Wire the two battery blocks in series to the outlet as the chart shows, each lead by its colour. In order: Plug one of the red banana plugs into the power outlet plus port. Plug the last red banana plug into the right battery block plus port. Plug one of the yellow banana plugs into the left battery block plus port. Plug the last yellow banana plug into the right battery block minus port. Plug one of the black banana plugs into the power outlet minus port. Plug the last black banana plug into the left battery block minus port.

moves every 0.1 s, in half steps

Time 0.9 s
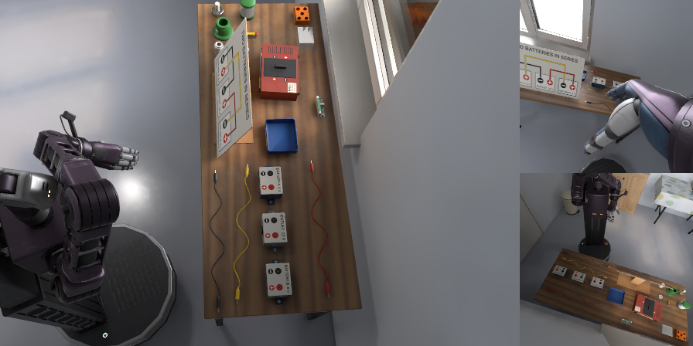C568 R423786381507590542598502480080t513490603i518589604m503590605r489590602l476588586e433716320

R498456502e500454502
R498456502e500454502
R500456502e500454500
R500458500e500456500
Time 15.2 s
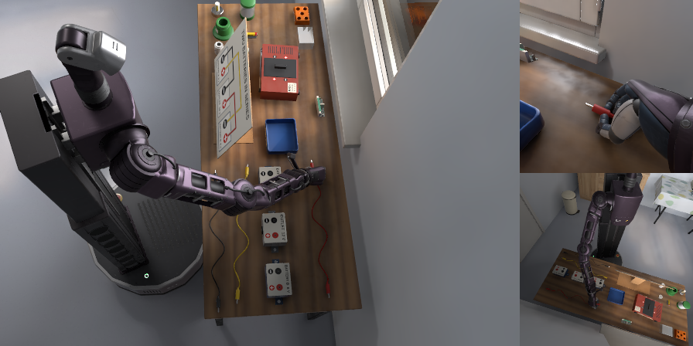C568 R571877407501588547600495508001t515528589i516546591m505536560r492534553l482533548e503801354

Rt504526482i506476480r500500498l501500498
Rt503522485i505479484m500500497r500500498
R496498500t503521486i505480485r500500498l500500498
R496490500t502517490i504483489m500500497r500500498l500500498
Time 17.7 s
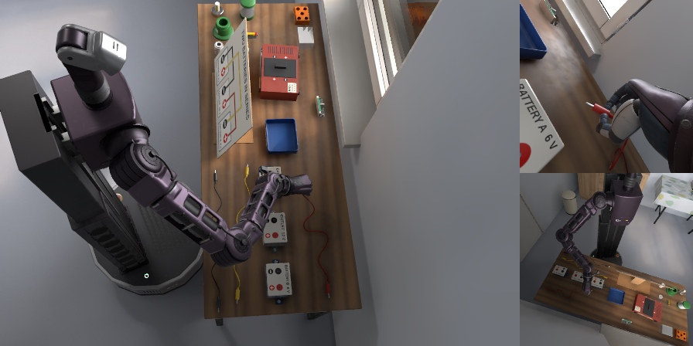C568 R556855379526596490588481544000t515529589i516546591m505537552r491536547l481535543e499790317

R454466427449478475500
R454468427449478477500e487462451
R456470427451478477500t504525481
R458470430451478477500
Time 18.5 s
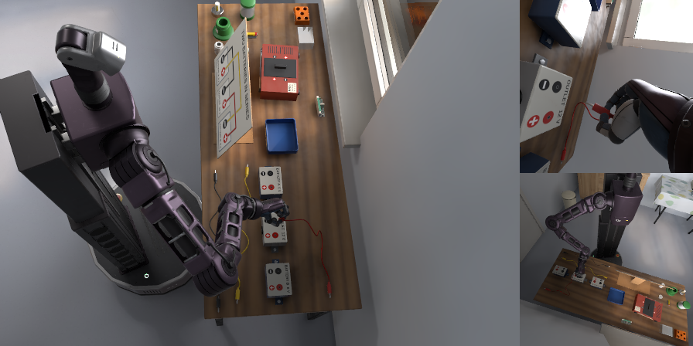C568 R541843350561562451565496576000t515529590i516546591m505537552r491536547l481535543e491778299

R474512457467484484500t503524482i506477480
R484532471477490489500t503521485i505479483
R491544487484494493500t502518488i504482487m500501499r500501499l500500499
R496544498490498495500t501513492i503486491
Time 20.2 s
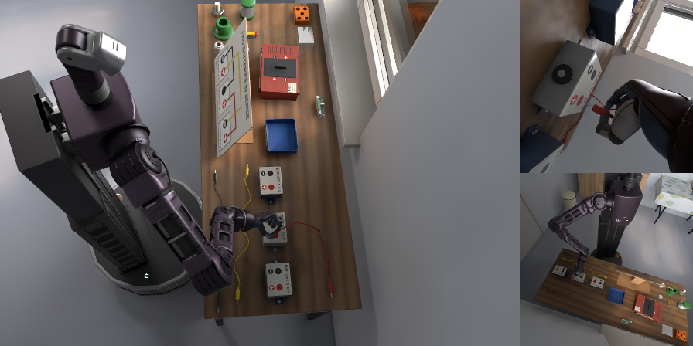C568 R538852343571545446558506581002t515528589i516546592m505538552r491537547l481535543e488783300

R500502500499500488500
R500504500499500478500
R498506502500500472500
R498504502500500472500e481536511
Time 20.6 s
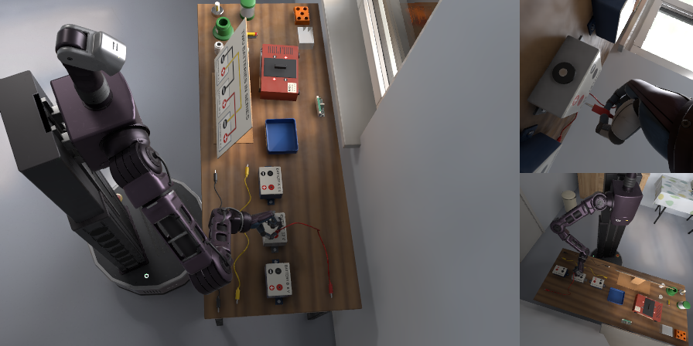C568 R538853343576536446558500581002t515528589i516546592m505538552r491537547l481535543e487787301

R498504502499500482500
hold
hold
hold
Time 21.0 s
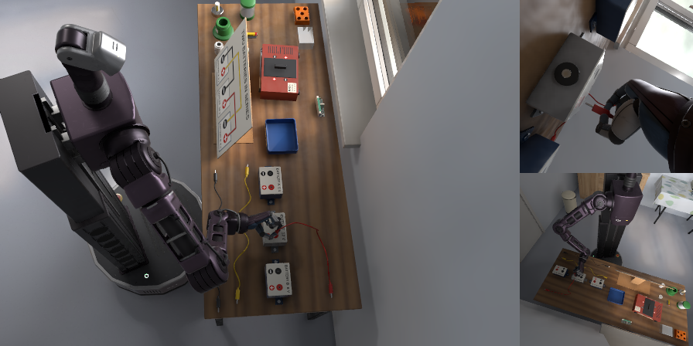C568 R538853343579529446558495581002t515528589i516546592m505538552r491537547l481535543e485790302

R498504502
R498508502498500502500e492508500
R498514502e488512499
R500518502e488516503
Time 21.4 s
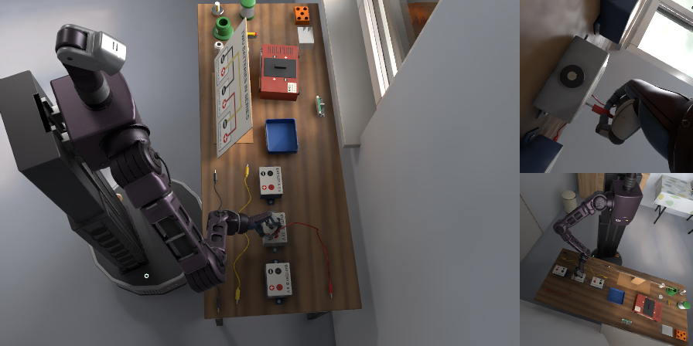C568 R538855343578530446558497581002t515528589i516546592m505538552r491537547l481535543e484792302

R500518502e490514503
R498516500e490512503
Rt503516492i503486491
Rt504519489i504483488
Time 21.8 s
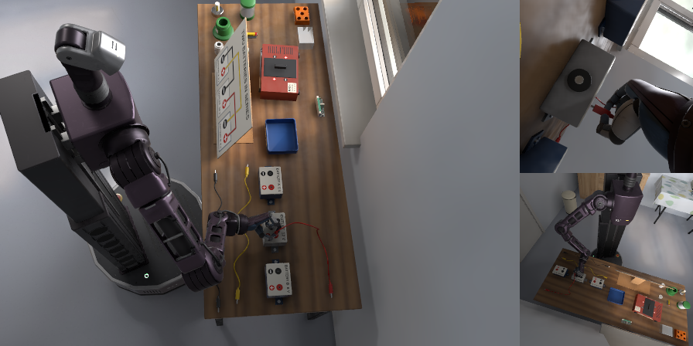C568 R538857343579529446558496581001t514528589i516546592m505538552r491537547l481535543e482794303

Rt504521487i504481486
Rt505523485i505479483
Rt505525482i506477480
Rt503514493i503487492
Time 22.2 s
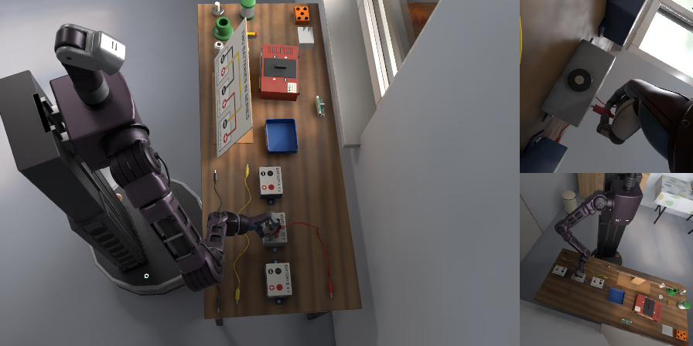C568 R538857343579529446558496581001t514529589i516546591m505538552r491537547l481535543e482794303

R500502502t500499500i500499500
Rt500497500i500502500e492504496
R500500500t500496500i500503500
Rt500493500i499508499m500499502r500500501l500500501e488504495
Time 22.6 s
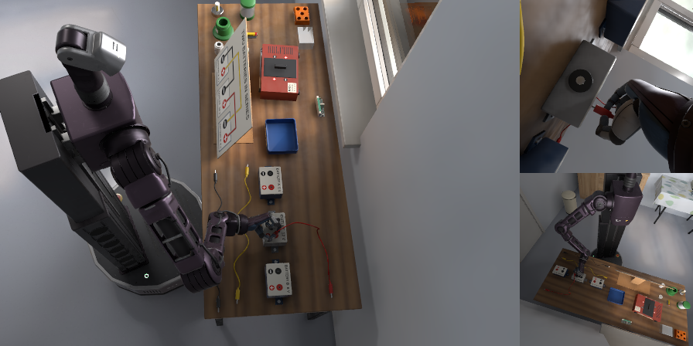C568 R538857343578530446558497582006t514525589i515550592m505538553r491537547l481535543e482794303

Rt500494501i499509499m500498506r500498505l501498503
R498494502t500499501i499505500m500498506r500499503l501498505e488502493
R498488502m500499506r500498505l500499503e490498491
R498482502i500499500m500500504r500500503e491494489
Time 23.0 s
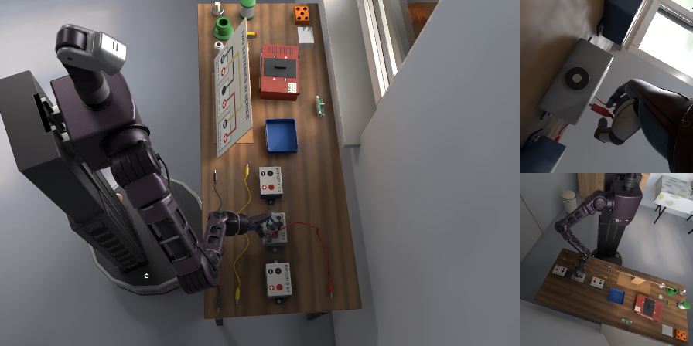C568 R538856343579530446558497582011t514522590i514556592m505536560r491534552l482534547e479795301

R498480502l500500501e493492490
R498486502m500501502r500500502
R498492502l501500501
Rm500500501l501500501
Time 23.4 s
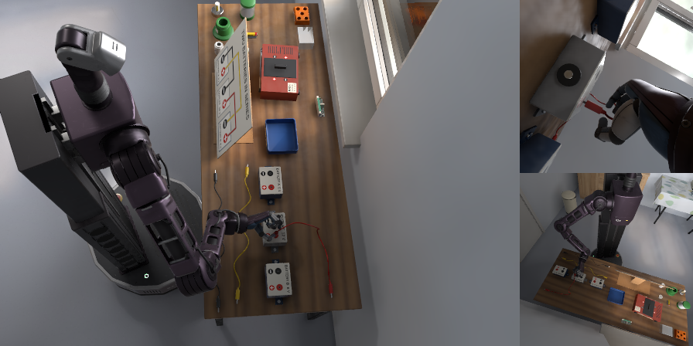C568 R537853343579530446558497582011t514523590i514556592m505537562r491534554l482533548e479794300

Rr500499501l500500501
Rl500500501
Rt501505500i501495500l500499502
hold
Ri501495500e492504498
Ri500495500
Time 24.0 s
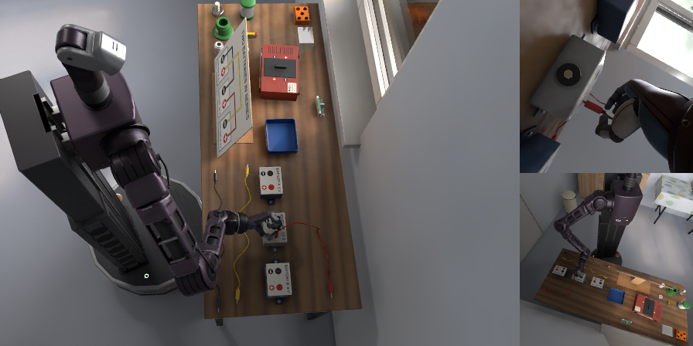C568 R537853343579529446558496581004t515527590i515551592m505536563r492533555l482532550e478794300

R500500502t500501500i500495500
Rt500501500i500495500
Rt500497500i501495500
Ri501497500
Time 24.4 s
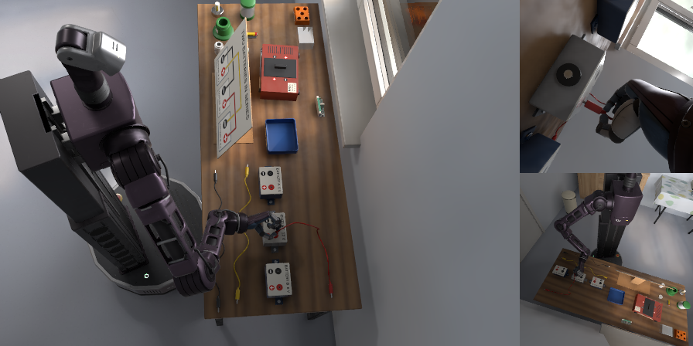C568 R538853343579529446558496581000t515528590i515546592m505536562r492533555l482532550e478794300

Rt500505498i501496497m500500499l501500499
Rt501512495i501492494m500500498r500500498l501500498
Rt502517492i503488491m500500497
Rt502516491i501486490m500500497r500500497l501500498
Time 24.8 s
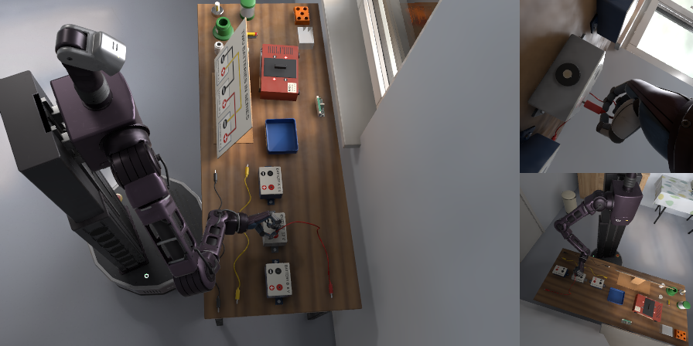C568 R538853343579529446558496582000t515530589i518544591m505536560r492533554l482532549e478794300

Ri501486490m500500497l501500498
Rt503515492m500500497r500500498
Ri503485490r500500498l500500498e492502498
Rm500500497r500500498l500500498
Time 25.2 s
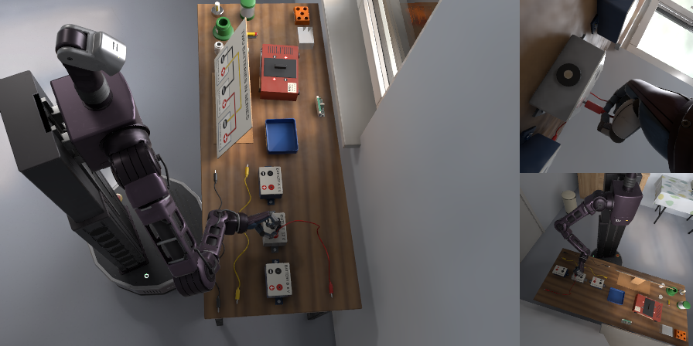C568 R538853343579530446558496581000t514531589i516544591m505536557r492533551l483533546e477794300

Rt503516491r500500498e488504497
R500500502m500500498r500500498l500501498
Rm500501498r500501498
R500500502e494504500
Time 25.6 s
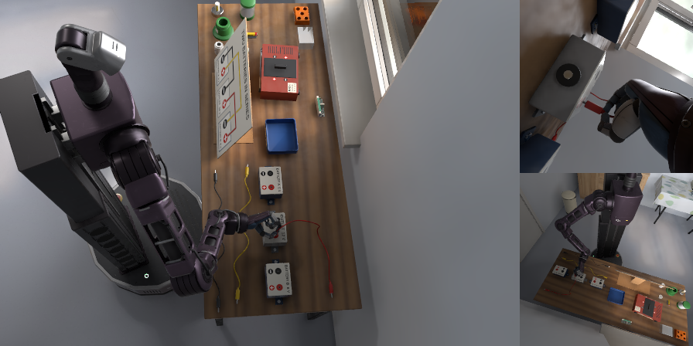C568 R538853343579529446558496581000t514531590i516544591m505537554r492533549l482533544e476795300

R502500502r500501499l500501499e494504500
R502502502r500501499
R500506500
R500512500r500501499l500501499
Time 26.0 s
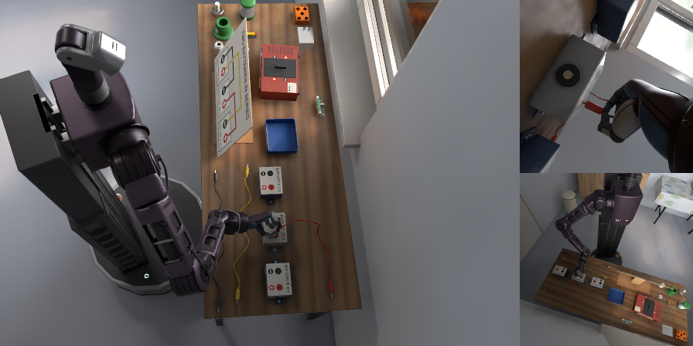C568 R538853343579529446558496582000t514531590i516544591m505538553r492535548l482534543e475796300

R498520500
R498522500r499501499
R496522500i504484489
R498516500
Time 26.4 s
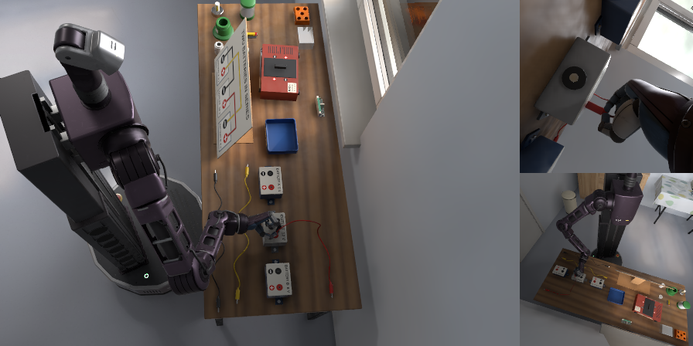C568 R538855343579529446558496581000t513531589i516544591m505538553r491536547l482535542e474797301

hold
hold
hold
hold
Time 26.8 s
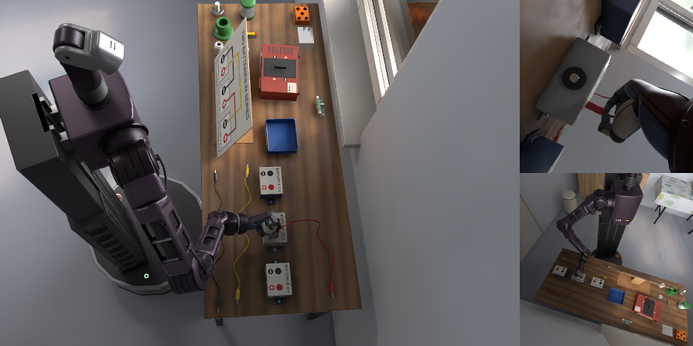C568 R538855343579529446558495581000t513531589i516544591m505538553r491536547l482535542e474797301

hold
R500508500
R500502500
R500498502
R500494502
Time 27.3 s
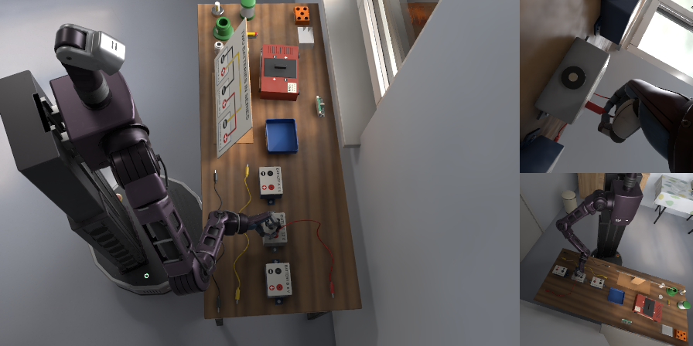C568 R538855343579530446558496582000t513531590i516544592m505538553r491536547l482535542e474797300

hold
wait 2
R500500502t503514492i503487490r500500501l500500501
Rt502505497i501497496m500500503l501498502
Rt501494500i499509499m500498505r500499505l501497504
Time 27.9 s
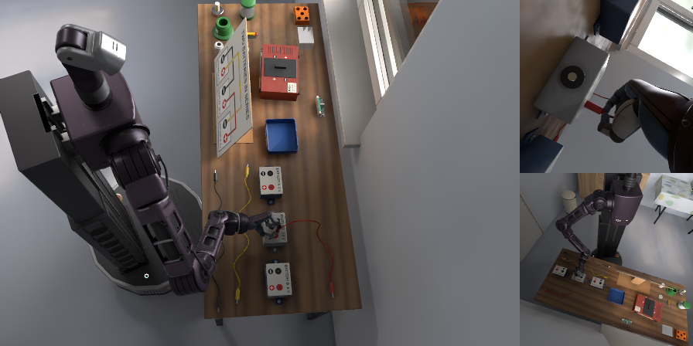C568 R538855343579529446558496581000t514531590i516544592m505537553r491536547l481535543e474797300

R498500502t500490502i498513500m500499505r500498507l501498506
R494498506t500489502i498514501
R487494509t500494501i499507501m500501505r500500504
R483490509i500502500r500500502l500500501
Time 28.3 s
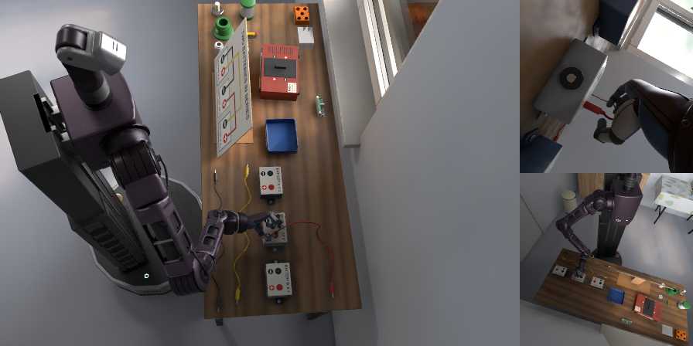C568 R537854344579530446558496582014t514521591i514559592m505536560r491534554l482532549e474797300

R484482503502502502500t500501499i500499500l500500501e490496491
R499470488510518507500e485492485
R518456469519534511500e483490483
R537444448525544513500e485484479
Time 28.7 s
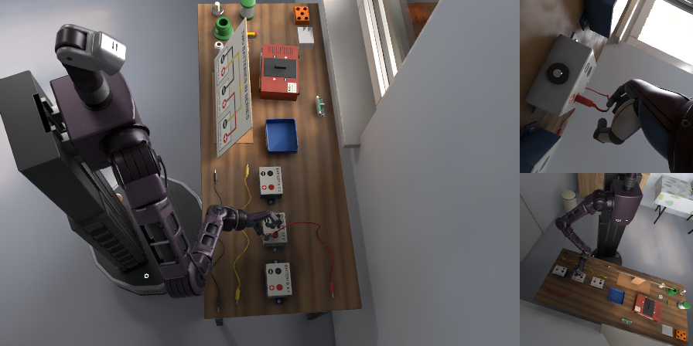C568 R536849341571536439567494574013t514521590i514558592m505537563r491534556l482532550e472795298

R552436433527548514500e487478477
R560440423529548514500e493480484
R563450417529550514500e507478488
R565466413529550516500
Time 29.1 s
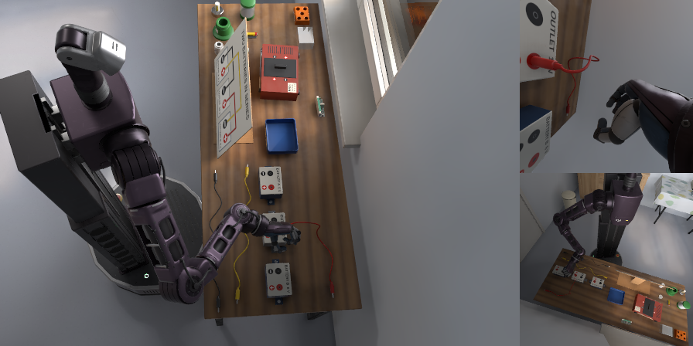C568 R545839328548553430586490550013t514521590i514558592m505537563r491534556l482532550e471791294

R569478412529548516500
R565488417527544514500
R554492429521538511500
R539496448516528509500
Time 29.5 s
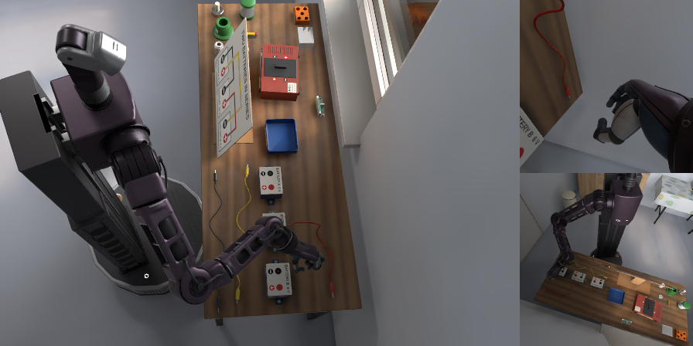C568 R557836311519570431598492519013t514521590i514558592m505537563r491534556l482532550e477788295

R524498467510518505500
R511498485506508502500
hold
hold
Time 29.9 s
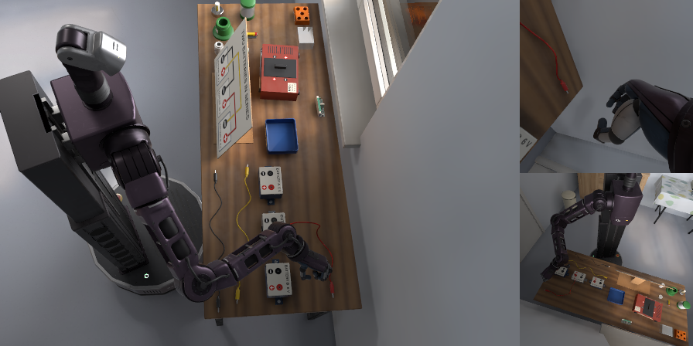C568 R561836304508576435600495507013t514521590i514558592m505537563r491534556l482532550e479788296

hold
B504499500
B513497500
B523495500
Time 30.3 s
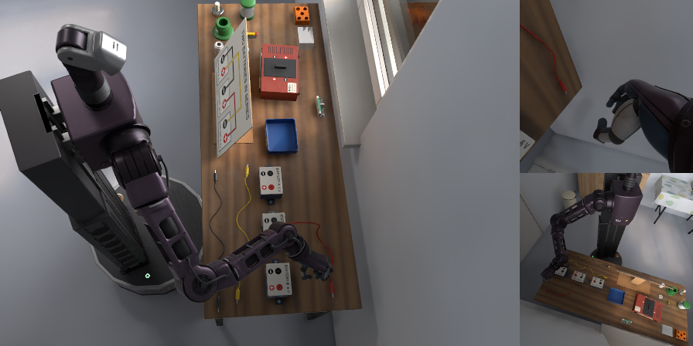C568 R563835305509576435600495508013t514521590i514558592m505537563r491534556l482532550e481788296

B523495500
B513497500
hold
hold
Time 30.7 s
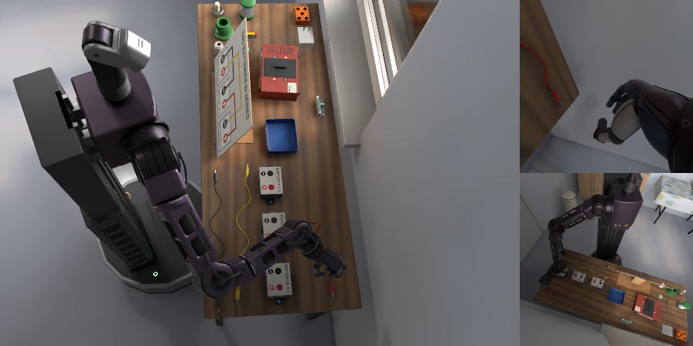C568 R571837307508575435600496507013t514521590i514558592m505537563r491534556l482532550e487788298

hold
hold
hold
hold
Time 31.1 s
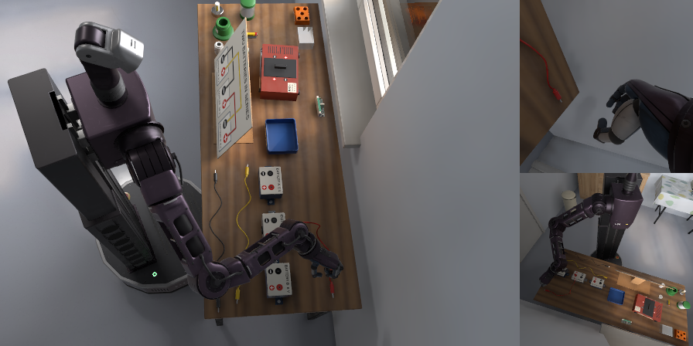C568 R570836306509575435600495508013t514521590i514558592m505537563r491534556l482532550e487788298

hold
hold
R504508502
R510522503
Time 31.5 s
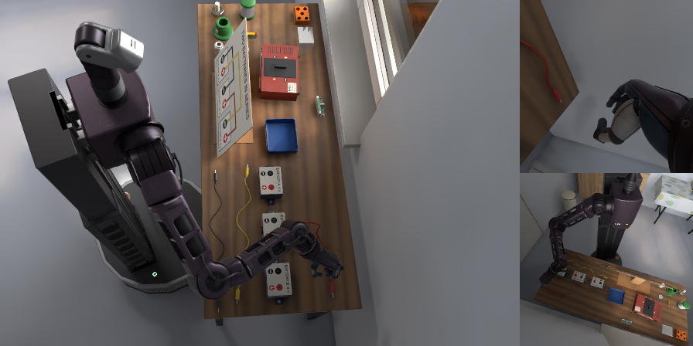C568 R570836306509575435600495508013t514521590i514558592m505537563r491534556l482532550e487788298

R518544503
R526564501
R534582502
R538592502
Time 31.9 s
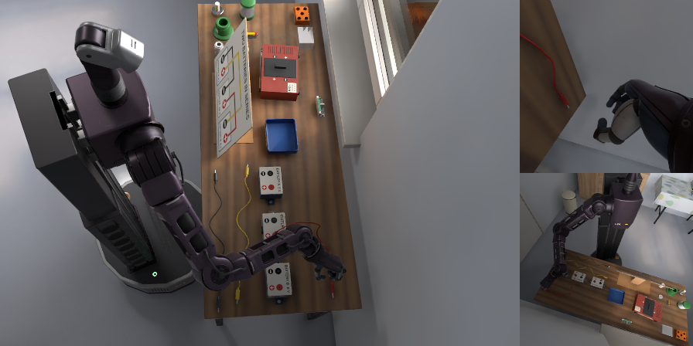C568 R574846306508575435600495507013t514521590i514558592m505537563r491534556l482532550e489796306

R536588504
R532576504
R524556503
R514534503
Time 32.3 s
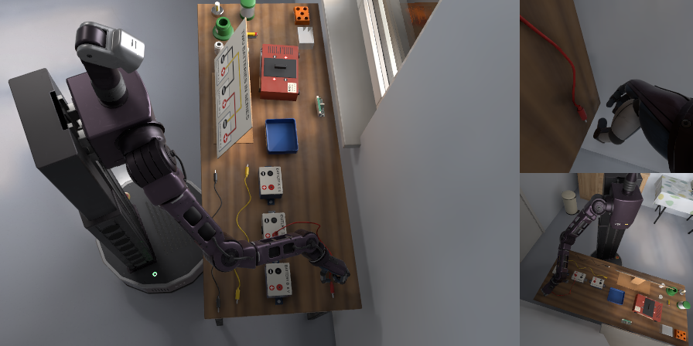C568 R581863306508575435600496507013t514521590i514558592m505537563r491534556l482532550e495803319

R506516502500500498500
hold
hold
hold
hold
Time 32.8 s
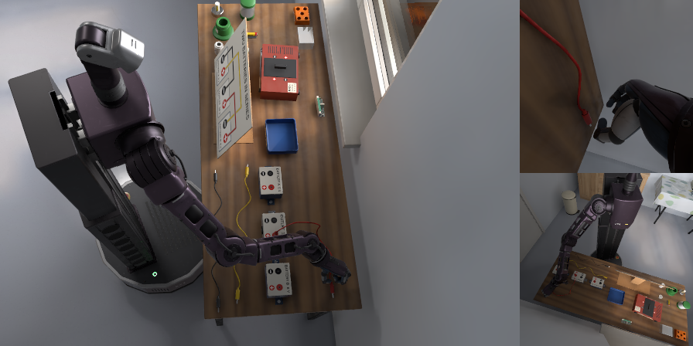C568 R583866307509575435600495507013t514521590i514558592m505537563r491534556l482532550e496804321

R498498500
R496498500
hold
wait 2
R500506498
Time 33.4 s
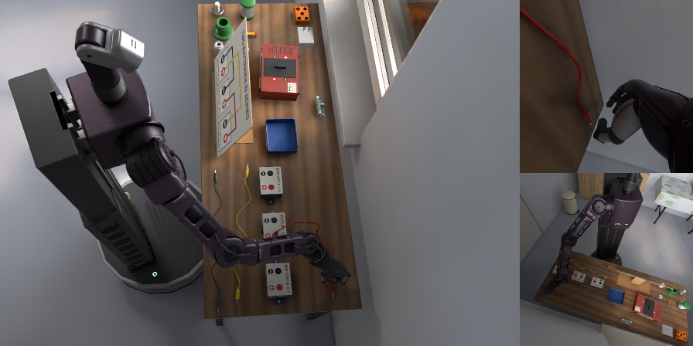C568 R582866306509575435600495507013t514521590i514558592m505537563r491534556l482532550e496804321

R500516496
R500528492
R501536488500502500500
R501534490
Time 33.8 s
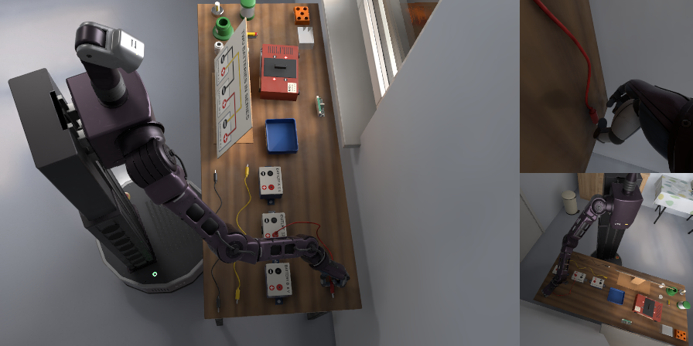C568 R583871304508575435600495507013t514521590i514558592m505537563r491534556l482532550e498805325

R500528494
R498518498
R498510500
hold
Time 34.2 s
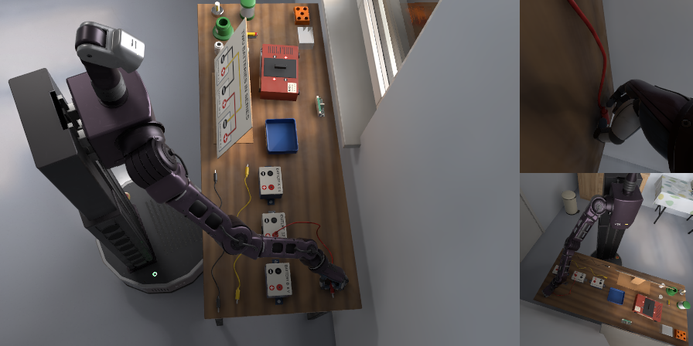C568 R583876303508575435600495506013t514522590i514558592m505537563r491534556l482532550e500805330

R498500500
Rt501499501
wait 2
Rt501504501i501495500
hold
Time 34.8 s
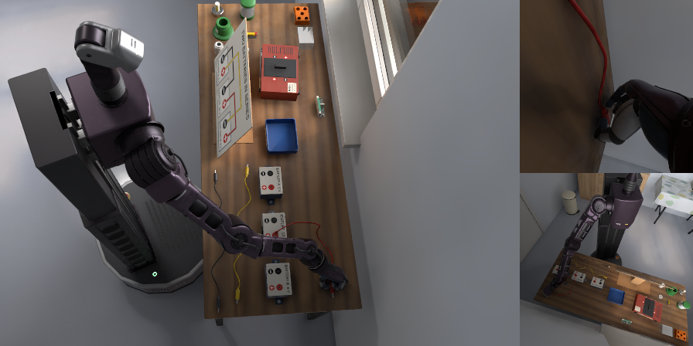C568 R583876304508576435600495506012t513522590i514557592m505537563r491534556l482532550e501805330

Ri500495500
Rt501502500i500495500
Rt501502500i500495500
Rt501498500i501495500
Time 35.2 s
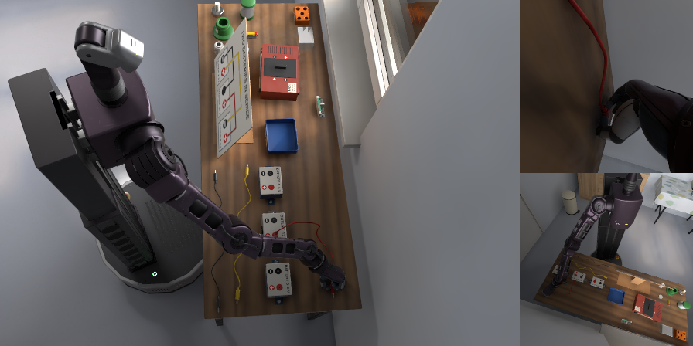C568 R583876303508576435600495506005t514526590i515550592m505537563r491534556l482532550e501805330

Rt501497500i501495500
Ri501495500
Ri500495500
hold
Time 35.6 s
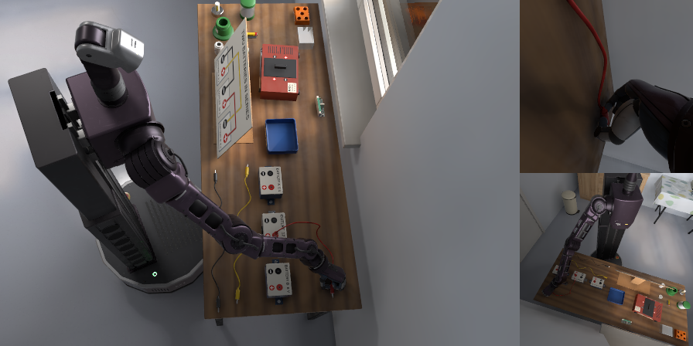C568 R583876303508576435600495506006t514523590i516546592m505537563r491534556l482532550e501805330

Rt501512496i502490494m500500499r500500499l500501499
Rt503522489i505482485m500500497r500500497l501500498
Rt504528482i506478477l501500498
Rm500500497r500500498l501500498
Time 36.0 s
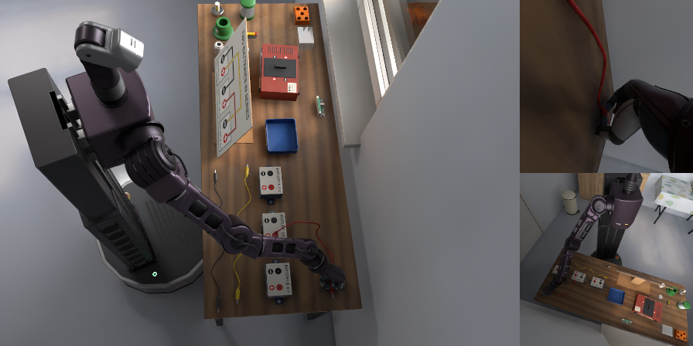C568 R583875303508576435600495506003t514526590i516545592m506537560r491534553l482533548e501805330

R498498500t505528480i507475476m500500497r500500498l501500498
R498490500r500500498l500500498
R500478500t504527480i507474475m500500497r500500498l500500498
R498462500t503525481i507475476r500500498l500500498
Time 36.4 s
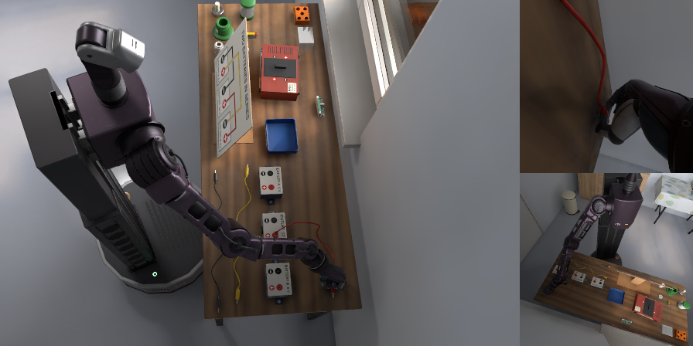C568 R583873303508576435600495506002t516527591i516546593m506537556r492533551l482533546e499805327

R498458502t502521485i506477480m500500498r500500498
R496466502t501517489i504481485m500500498r500501498l500501498
R498478502t500513492i503485489m500500498r500501498
Rm500500498r500501498
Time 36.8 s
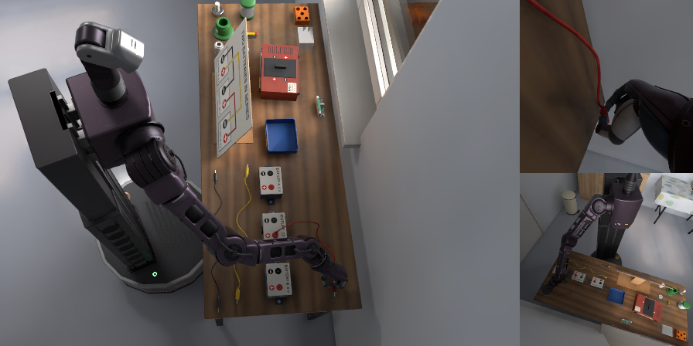C568 R583867303508575435600495506002t515527591i516546593m506537554r492534548l482534543e497804322

Rm500501498l500501499
hold
hold
Rt502513493r500501500l500501500
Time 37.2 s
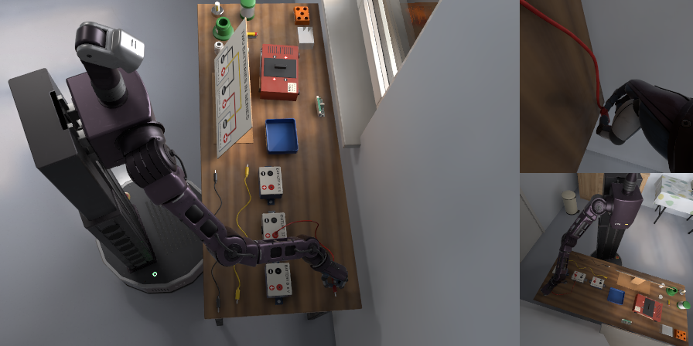C568 R583867303508575435600495506003t514527590i516546593m506538552r492535547l482535543e497804321

hold
R496496500502500500500
R490494499508500500500
R476486497518500501500
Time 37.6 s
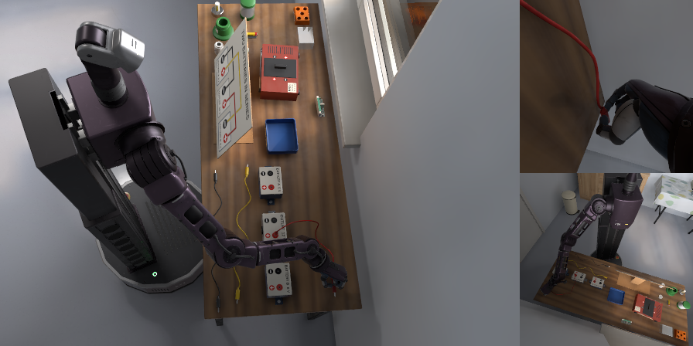C568 R582867303508578438600495506003t514527590i516546593m506538552r492535547l481535543e496803320

R464480496532502500500
R450472493544502500500t503515492i503484488r500501499e455460415
R442468493552500501500t503517490i504481485
R436466493558500503500t504520488i505479483
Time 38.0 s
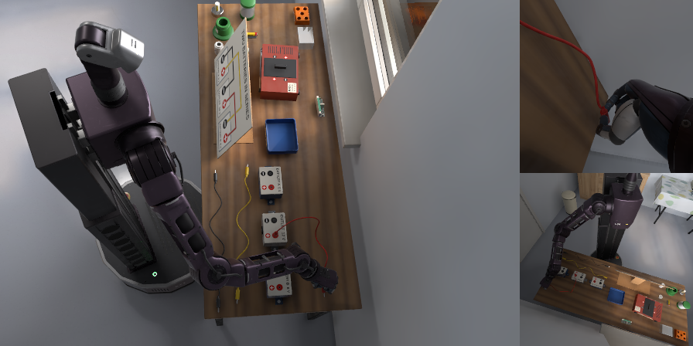C568 R573863303508591459600494504003t514526590i516546593m506538552r492536547l481535543e487797305

R434466494560500503500t504523485i506477480
R434464494560500503500t504525482i506476477
R436466495560500503500t504527479i507475474
R436466495562502503500
